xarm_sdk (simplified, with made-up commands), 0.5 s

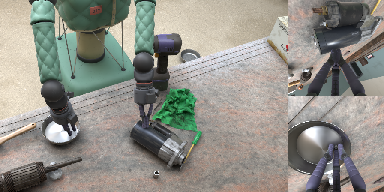R 674 -372 479, 6 19 -98, 8 98 20, 15. L 815 -118 546, 57 -19 -80, 51 84 16, 2. Camera 1490 -629 1648, -54 39 -74, 48 87 11
right.set_servo_cartesian([674.4, -372.3, 479.0, 168.6, 2.3, 175.0])
right.set_gripper_position(124)
left.set_servo_cartesian([815.4, -117.9, 546.4, 168.3, 35.5, 142.1])
left.set_gripper_position(15)

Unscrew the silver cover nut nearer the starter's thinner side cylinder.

right.set_servo_cartesian([681.6, -341.2, 537.4, 160.8, 1.3, 164.9])
left.set_servo_cartesian([813.3, -117.8, 538.0, 168.4, 35.2, 142.1])
left.set_gripper_position(0)
